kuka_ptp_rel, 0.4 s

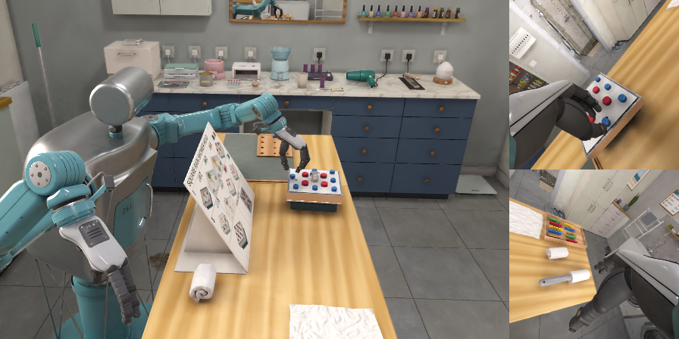R joints 145 84 -82 95 -106 105 -148, 465 -553 1073, 0 0 -100, 87 -50 0, 96, tips 15 -12 123, 21 106 124, 4 106 125. L joints 104 52 -63 103 65 -89 46, 620 265 949, 0 0 -100, -100 -1 0, 23, tips 15 -28 125, 24 -66 125, 7 -66 126. Torso joints 135. Base. Camera 836 -1047 1588, -23 87 -44, 97 26 1

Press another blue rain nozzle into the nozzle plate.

L: PTP_REL {A1 -2.00, A2 0.78, A3 -0.43, A4 1.33, A5 -1.24, A6 1.55, A7 0.84}
L: GRIP(22.3)
L: SET_thumb({thumb_x 0.1, thumb_y -2.1, thumb_z 0.0})
L: SET_middle({middle_x 0.0, middle_y 1.5, middle_z 0.0})
